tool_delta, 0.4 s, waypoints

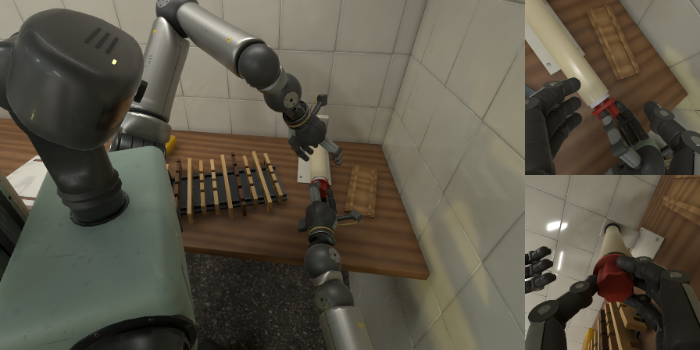R 160 507 585, 14 1 99, 43 90 -7, 32, tips 0 -22 144, 23 14 145, 0 27 147, -23 15 145. L 158 400 607, 50 82 28, 66 -15 -74, 72, tips 0 45 145, 23 -44 147, 0 -44 146, -23 -44 147. Base. Camera 630, 0 61 79, 100 0 0

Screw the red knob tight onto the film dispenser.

R501500502501500545485t500523490i500496499m500475491r500492498 L500500500500500499501t500500500i500500500m500499501r500499500 B500500500
